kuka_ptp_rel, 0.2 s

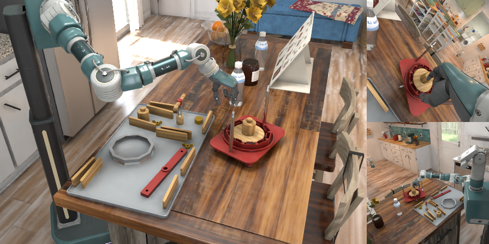R joints 35 61 -24 83 47 -67 22, 596 -479 180, -1 -7 -100, 96 -27 1, 24, tips 15 20 124, 15 74 125, 6 43 73, -10 40 64, -21 39 57. Torso joints 886. Base. Camera 79 -1581 904, 25 79 -56, 95 -31 -2

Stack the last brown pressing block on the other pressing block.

PTP_REL {A1 -6.36, A2 5.46, A3 1.82, A4 6.52, A5 9.86, A6 4.38, A7 -11.24}
GRIP(23.7)
SET_middle({middle_x 0.1, middle_y 0.1, middle_z 1.5})
SET_ring({ring_x 0.3, ring_y -0.5, ring_z 1.0})
SET_little({little_x 0.1, little_y -0.1, little_z 1.2})
